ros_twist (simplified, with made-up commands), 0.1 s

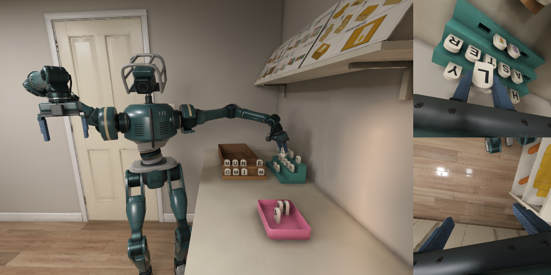R 373 -303 1187, 0 0 -100, 0 100 0, 110. L 248 771 978, 0 42 -91, -100 2 1, 35. Base. Camera 1163 -30 1315, -93 30 -21, 32 95 -2

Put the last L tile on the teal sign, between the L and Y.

right_twist: {linear: {x: 0.000, y: 0.000, z: 0.000}, angular: {x: 0.00, y: 0.00, z: 0.00}}
right_gripper: {position: 0.110}
left_twist: {linear: {x: 0.041, y: 0.182, z: -0.012}, angular: {x: 0.03, y: -0.01, z: -0.89}}
left_gripper: {position: 0.025}
cmd_vel: {linear: {x: 0.000, y: 0.000}, angular: {z: 0.00}}
